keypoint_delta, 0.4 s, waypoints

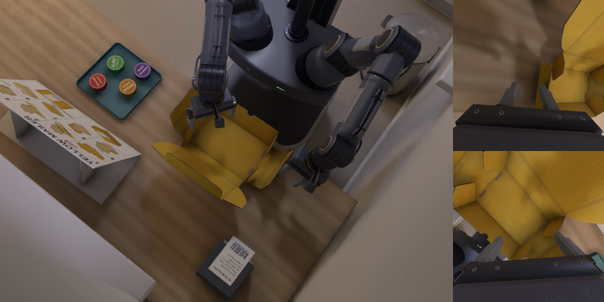R 30 1393 569, 2 100 -8, -95 0 -32, 110. L 259 1421 405, -39 92 -5, -80 -31 52, 46. Base. Camera 1513, 5 95 32, 100 -5 0

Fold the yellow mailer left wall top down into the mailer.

R479498511474500558539501456 L500501500 B500500500
